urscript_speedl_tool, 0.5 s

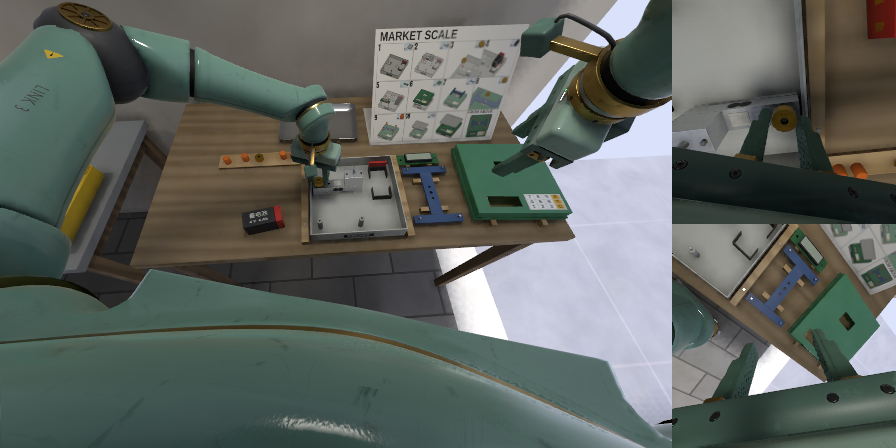R 273 257 256, 6 94 33, 50 -32 80, 62. L -48 499 389, 0 100 0, -96 -1 29, 30. Base. Camera 567, 0 90 45, 100 0 0

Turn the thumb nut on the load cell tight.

speedl(in_tool([0.000, 0.000, 0.000, 0.00, 0.00, 0.00]), a=5) # right
rq_move(112) # right
speedl(in_tool([0.001, -0.001, 0.001, 0.00, 0.00, 0.04]), a=5) # left
rq_move(161) # left
set_base([0.000, 0.000, 0.000])
